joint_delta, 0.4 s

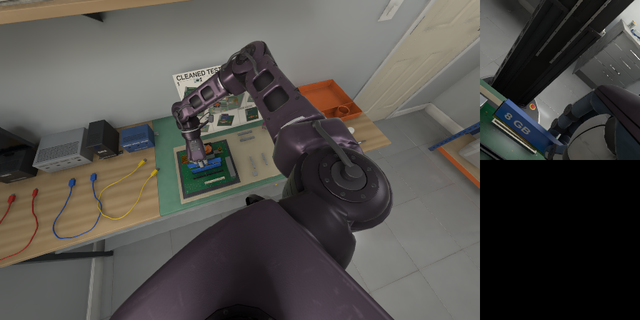R joints 86 33 -124 82 -49 69 57, 409 -135 146, 0 0 -100, -89 45 0, 2, tips 12 33 104, 20 47 105, 5 47 105, -8 36 47, -18 35 42. Torso joints 800. Base. Head -42 62. Camera 99 -45 702, 35 -32 -88, -67 -74 0

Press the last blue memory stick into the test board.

R405444504386484487429498t501515494i499492497m500492496r500500500l500500500 B500500500
